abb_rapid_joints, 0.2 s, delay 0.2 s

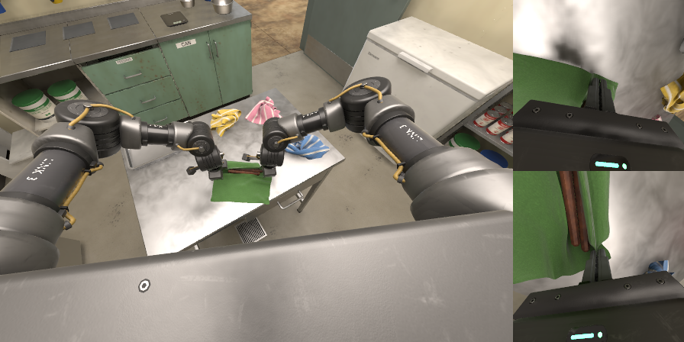R joints 76 12 -115 94 -59 -36 80, 516 -97 858, 35 0 -94, 94 0 35, 2. L joints 76 12 -115 92 -58 -34 77, 528 106 856, 34 1 -94, 94 0 34, 2. Torso joints 856. Base. Head -7 60. Camera 115 -8 1535, 49 -6 -87, -12 -99 0
T_ROB_R: MoveAbsJ [76.1,11.8,-115.2,94.0,-59.0,-35.6,79.7], vmax, fine, tool0;
T_ROB_R: g_MoveTo 2.1;
T_ROB_L: MoveAbsJ [76.2,12.5,-115.0,91.9,-58.2,-34.1,77.5], vmax, fine, tool0;
T_ROB_L: g_MoveTo 2.0;
Set_torso [856.1];
Set_base [0.0,0.0,0.0];
Set_head [-7.0,60.2];

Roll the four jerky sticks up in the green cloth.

T_ROB_R: MoveAbsJ [76.1,11.6,-115.0,90.9,-57.7,-33.7,76.7], vmax, fine, tool0;
T_ROB_R: g_MoveTo 0.6;
T_ROB_L: MoveAbsJ [76.2,12.4,-114.9,90.1,-57.5,-33.1,75.8], vmax, fine, tool0;
T_ROB_L: g_MoveTo 0.0;
